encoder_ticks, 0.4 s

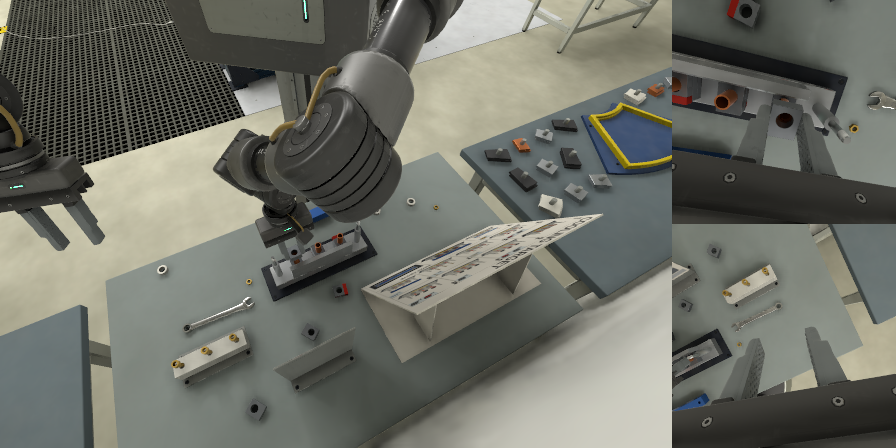R joints 116 32 -125 123 -52 -10 -28, 516 -198 340, 31 14 -94, 41 -91 0, 42. L joints 82 -6 -129 110 -65 -25 65, 358 71 107, 13 10 -99, 63 -78 0, 27. Torso joints 923. Base. Camera 649 246 741, -52 -13 -85, -22 97 -1
3365,2412,626,3442,1458,1935,1726,42,2980,1983,580,3304,1304,1767,2790,27,923,0,0,2048

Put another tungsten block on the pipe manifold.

3365,2412,626,3443,1458,1935,1726,42,2973,2061,603,3292,1383,1804,2665,0,923,0,0,2048
